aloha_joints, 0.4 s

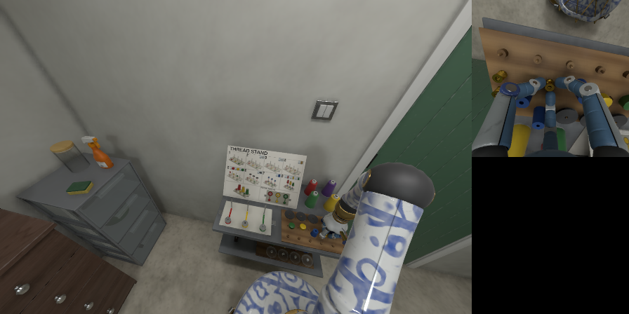R joints 12 40 -7 112 9 29 -101, 467 -131 25, -1 0 -100, 25 97 0, 19, tips 0 -17 147, 15 9 147, -15 9 147. Torso joints 549. Base. Camera 21 176 783, 73 23 -65, 30 -95 0
[0.217, 0.701, -0.117, 1.951, 0.157, 0.508, -1.762, 0.13, 0.000, -0.017, 0.147, 0.015, 0.009, 0.147, -0.015, 0.009, 0.147, 0.549, 0.000, 0.000, 0.000]

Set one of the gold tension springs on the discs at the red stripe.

[0.217, 0.700, -0.118, 1.951, 0.157, 0.508, -1.761, 0.00, 0.000, -0.013, 0.147, 0.011, 0.007, 0.146, -0.008, 0.005, 0.147, 0.549, 0.000, 0.000, 0.000]
